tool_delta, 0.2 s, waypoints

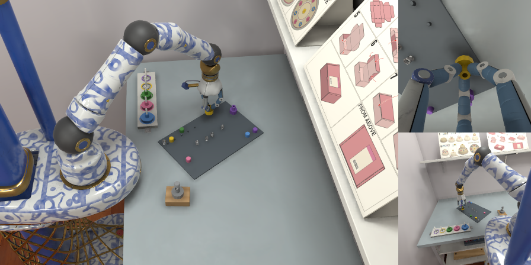R 41 1160 1128, 0 100 0, 40 0 92, 10, tips 0 -13 146, 11 7 147, -11 6 146. Base. Camera 1220, 0 76 65, 100 0 0

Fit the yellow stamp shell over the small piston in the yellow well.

R549507488500500500490t500510495i487492492m513494493 B500500500
